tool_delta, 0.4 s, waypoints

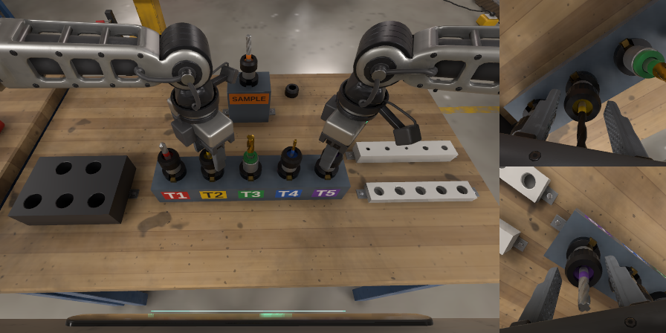R 167 392 285, 0 100 0, -63 0 -77, 53. L -79 391 280, 0 100 0, 69 0 -72, 53. Base. Head 0 57. Camera 518, 0 84 54, 100 0 0

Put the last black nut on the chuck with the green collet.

R492493445500500492500 L491491431500500496500 B500500500 E500500
